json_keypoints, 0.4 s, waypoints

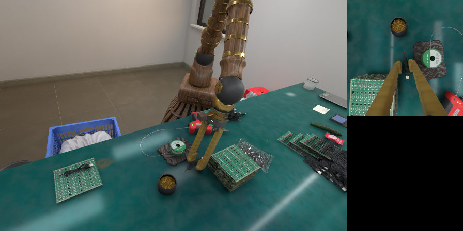R 915 76 27, 20 -14 -97, -59 -81 0, 27. Camera 1416 29 594, -80 -12 -59, -22 97 11
{"arm": {"points": [891.4, 93.5, 142.9, 928.7, 95.2, 26.5, 901.2, 57.2, 26.6]}}

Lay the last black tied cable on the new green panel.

{"arm": {"points": [895.1, 99.0, 140.8, 932.6, 100.7, 24.4, 905.0, 62.7, 24.4]}}
